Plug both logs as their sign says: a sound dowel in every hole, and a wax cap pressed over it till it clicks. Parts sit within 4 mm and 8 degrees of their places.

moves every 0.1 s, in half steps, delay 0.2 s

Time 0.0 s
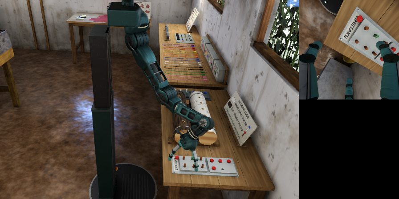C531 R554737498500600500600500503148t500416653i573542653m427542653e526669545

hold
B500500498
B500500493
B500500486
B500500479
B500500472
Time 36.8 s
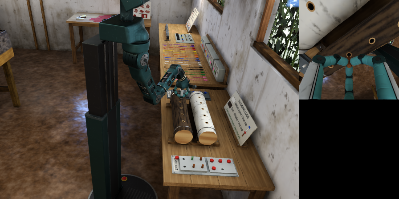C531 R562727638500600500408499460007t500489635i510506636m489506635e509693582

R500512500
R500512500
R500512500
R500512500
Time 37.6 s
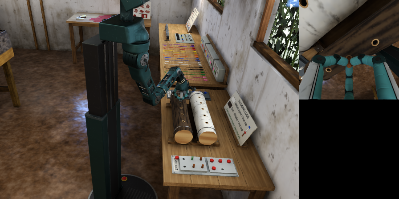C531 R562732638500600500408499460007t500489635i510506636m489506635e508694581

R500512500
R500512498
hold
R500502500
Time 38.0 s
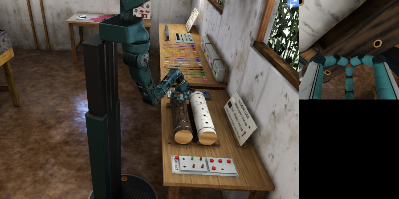C531 R562734638499600500408499460007t500489635i510506636m489506635e508694581

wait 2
Rt500503498i494496495m506496496
Rt500501499i497498498m503498498
Rt500499500i501500500m499500500
Rt500499500
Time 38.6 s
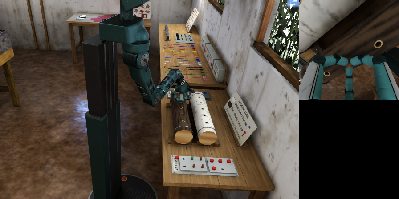C531 R562735638499600500408499460007t500488635i510506636m489506635e508695580

Rt500498500i502501500m498501500
Rt500498500i502501500m498501500
Rt500495500i504502500m496502500
Rt500494500i506503500m495503500
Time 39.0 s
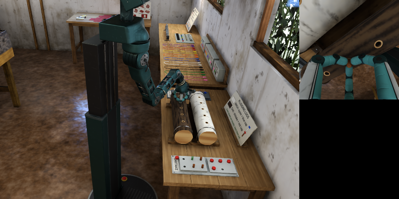C531 R562735638500600500408499460011t500486635i512507636m487507636e508695580

Rt500495500
Rt500497501m497502501
Rt500498501
R500488498
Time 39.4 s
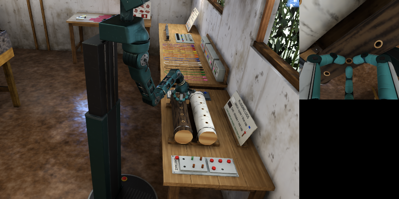C531 R562735638500600500408499460023t500480636i517510636m483510636e508695580

R500472494
R501468476500504498500
R501476452500510500500
R504486424500514500500
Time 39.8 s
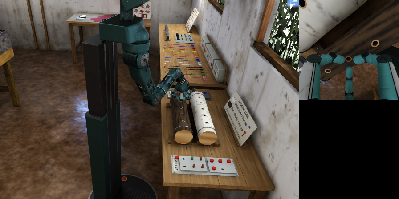C531 R562731637500600500408500460025t500479636i518510636m482510637e508694580

R504492406500518500500
R505498396500522500500
R505500396498524500500
R505500396498524500500
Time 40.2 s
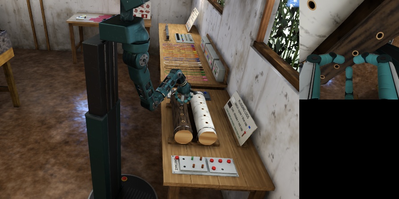C531 R563728620500600501404500471025t500479637i518510636m482511637e505698573

R505500396498526502500
R505502396498528500500
R505502396498528500500
R505500396500530500500
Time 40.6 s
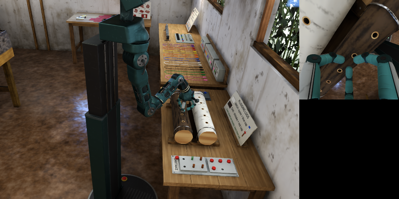C531 R564728598500600500401500490025t500479637i518510636m482511637e501701562

R505500398500532500500
R505500398498534500500
R505500396498534500500
R505500396498534500500
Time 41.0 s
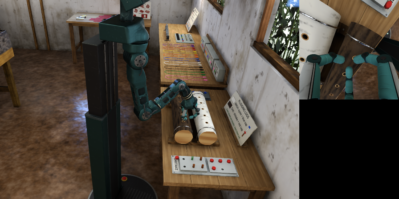C531 R566729575500600501401500513025t500479637i518510636m482511637e496703555

R505500398498536500500
R505500398498536500500
R505500396498536500500
R505504396498534500500
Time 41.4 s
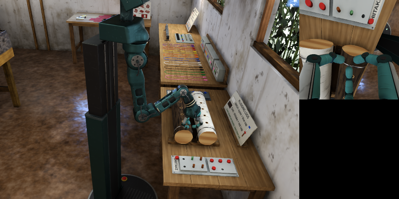C531 R567729553500600501408500538025t500479637i518510636m482511637e494703551

R505508396498534500500
R505518398498534500500
R507526402498532500500
R504542410498528500500
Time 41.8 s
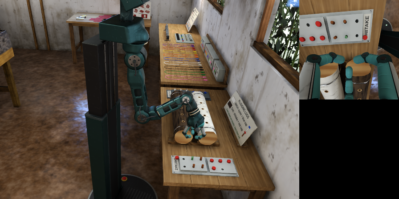C531 R568730531500600501420500561025t500479637i518510636m482511637e496703548

R504558418498524500500
R504574438498516500500
R503580458498510500500
R501570478498506500500
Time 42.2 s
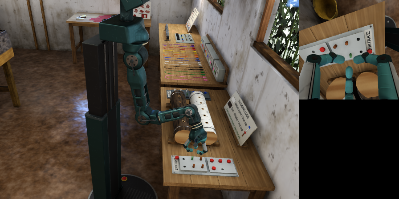C531 R569740512500600501434499575026t500479637i518510636m482511637e498703545

R500552492
R500528500
R500510502
hold
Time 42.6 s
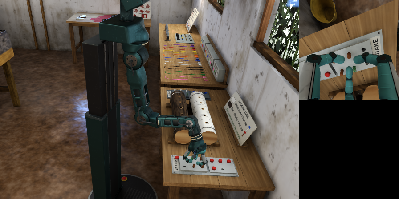C531 R569753507499600500437499578026t500479637i518510636m482511637e497703544

hold
hold
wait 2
R500510500
R500520500
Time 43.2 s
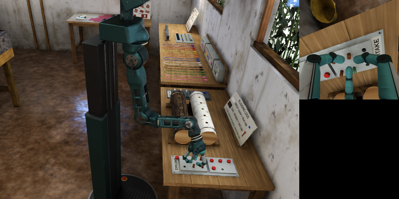C531 R569754508500600500437500578026t500479637i518510636m482511637e497703544

R500528500
R500532500
R500528500
R500518500
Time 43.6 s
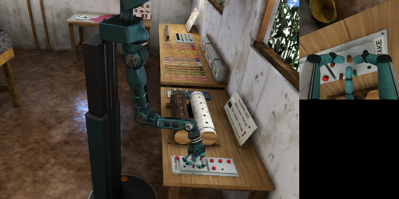C531 R570758508500600500437500578026t500479637i518510636m482511637e497703544

R500508500
hold
hold
Rt500504500i498499500m502499500
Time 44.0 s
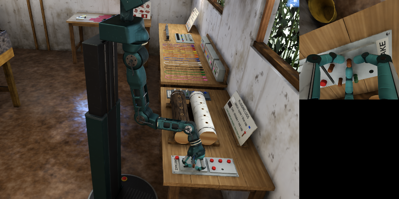C531 R570762508500600500437500578026t500479637i518510636m482511637e497703544

Rt500506500i496498500m504497500
hold
Rt500504500i496498500m504497500
Rt500504500i496498500m504497500
Rt500504500i496498500m504497500
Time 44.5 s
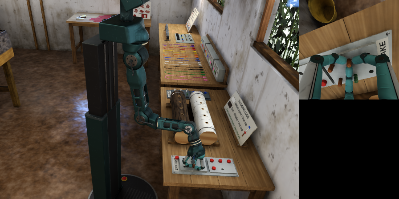C531 R569762508500600500437500578017t500484636i515509636m485508637e497703544

Rt500504500i496498500m505497500
Rt500499500i499500500m501500500
Rt500502498i497498498m503498497
R500502500t500504496i494496495m507496494
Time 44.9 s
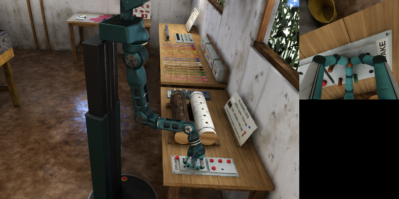C531 R570762508500600500437500578009t500488637i512507637m489506638e497703544

R500498500t500506495i492495493m509495492
R500480500m508495494
R500456502t500505497i493496495
R500428504
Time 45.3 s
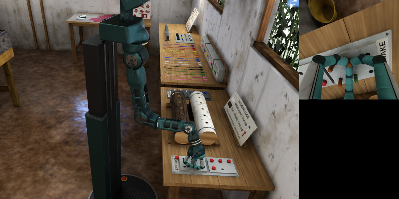C531 R569761508500600500437500578007t500489635i511506635m490506636e497703544

R500408508500498500500
R499400522502494500500
R499404538502490500500
R498414560500482500500
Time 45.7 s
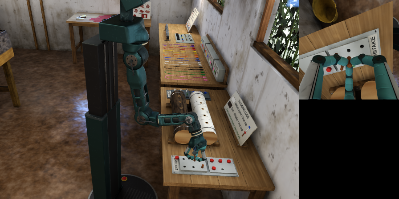C531 R569745509500600499436501577007t500489635i511506635m490506636e497703544

R496428578500476502500
R494448592500472502500
R493464602502470500500
R493480608502466500500
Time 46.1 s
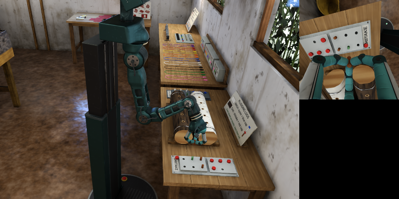C531 R568728523500600499426501567007t500489635i511506635m490506636e499703546

R495490610502464502500
R495496608502462502500
R495500608502462500500
R493502610502462500500
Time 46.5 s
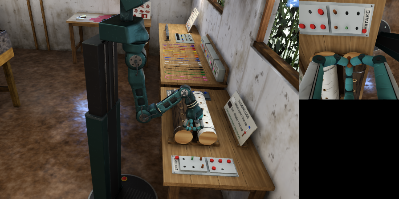C531 R567723546500600499411500546007t500489635i511506635m490506636e497703550

R493502610502462500500
R495500610502464500500
R495500610502464500500
R495502610502464500500
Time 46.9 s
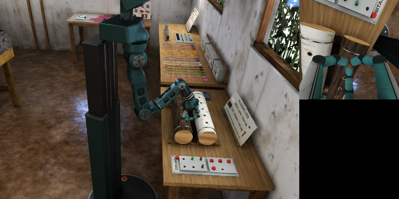C531 R565723569500600499402500520007t500489635i511506635m490506636e496703553

R495502608502466500500
R493500610502468500500
R493500608502470500500
R493502604502472500500
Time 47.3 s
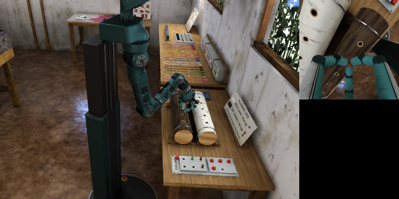C531 R563724593500600500400500494007t500489635i511506635m490506636e499702559

R494506596502476500500
R496512570500484500500
R499516544500490500500
R499512520
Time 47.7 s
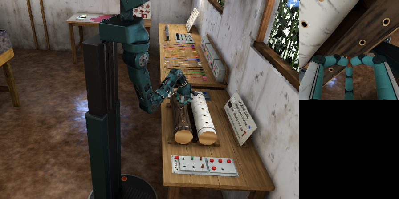C531 R562724614500600500403500475007t500489635i511506635m490506636e504700568

R500504504502498500500
hold
hold
hold
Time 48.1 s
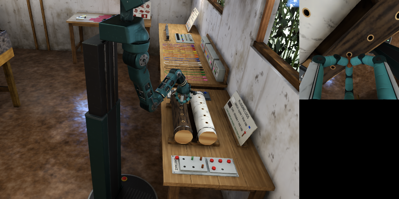C531 R561727618500600500404500471007t500489635i511506635m490506636e504699571

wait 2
R498502500
R498506500
R500510500
R500512500
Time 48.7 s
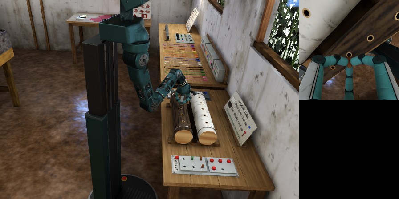C531 R561727618500600500404500471007t500489635i511506635m490506636e504699570

R498512500
R498512500
R500510500
R500510500
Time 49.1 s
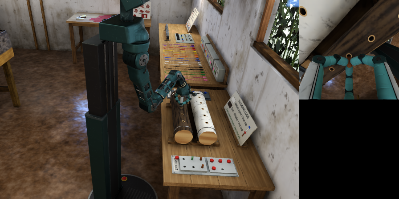C531 R561729618500600500404500471007t500489635i511506635m490506636e503699569

R500512500
R500512500
R500512500
R500512500
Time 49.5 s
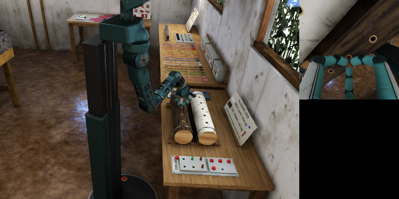C531 R561731618500600500404500471007t500489635i511506635m490506636e503700569

R500512500
R500510500
R500506500
hold
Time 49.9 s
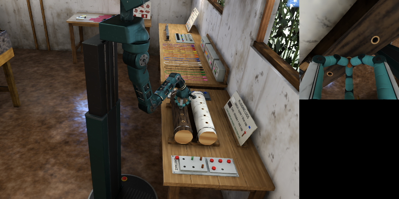C531 R561734618500600500404500471007t500489635i511506635m490506636e502700568

Rt500504498i493495495m507495494
R500500500
Rt500503499i494496496m506496496
Rt500501499i498498498m502498498
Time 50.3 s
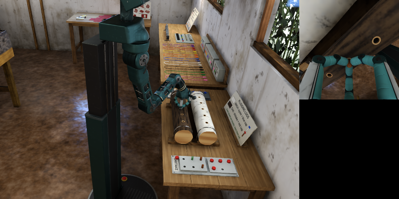C531 R561735618500600500404500471007t500489635i511506635m490506636e502700568

Rt500500499i501500500m499500500
Rt500499500
Rt500498500i502501500m499501500
Rt500497500i502501500m498501500
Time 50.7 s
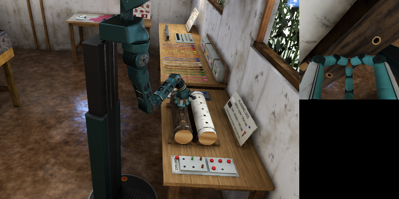C531 R561735618500600500404500471009t500488636i511507635m489506636e502700568

Rt500494500i505503500m495503500
Rt500493500i505503500m494504500
hold
Rt500497501i502501501
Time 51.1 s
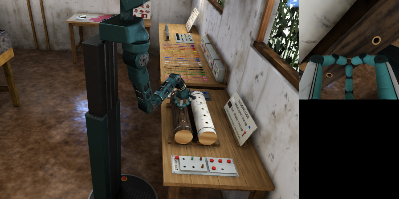C531 R561735618500600500404500471015t500484636i514508636m487508636e502700568

R500498500
R500486498
R502472494500502500500
R507470476500506500500
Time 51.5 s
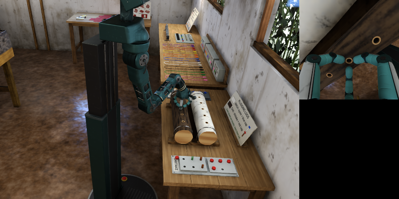C531 R561735618500600500404500471025t500479636i518510636m482510636e502700568

R509478452500510500500
R514488424500518500500
R518494406500524500500
R521498398500526502500
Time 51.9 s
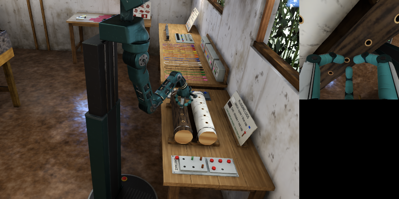C531 R562729613500600500403500475026t500478637i518510636m482511636e502700567

R521498398500526500500
R521500398498528500500
R521502398498530500500
R521500398498530500500
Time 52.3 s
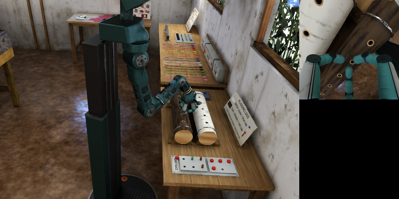C531 R567728592500600501400500494026t500478637i518510636m482511636e500702559

R521500398498530500500
R521500398498530500500
R521500398498530500500
R521500400498530500500
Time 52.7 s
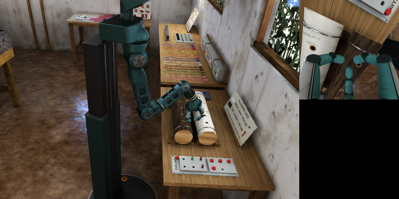C531 R572729570500600501401500516026t500478637i518510637m482511636e500702554

R521500400498530500500
R521504400498528500500
R521512400500526498500
R518532408500524498500
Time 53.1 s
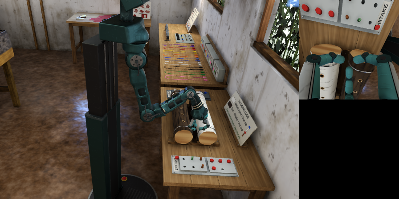C531 R576729549500600500407499538026t500478637i518510637m482511636e502702551

R516554420498520500500
R514574438498516500500
R509588458498510500500
R505588478
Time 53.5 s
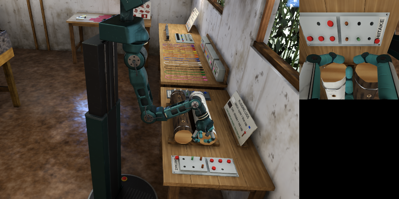C531 R581735529500600501416499554026t500478637i518510637m482511636e505701546

R502580490498502498500
R500560498
R500542500
R500532502
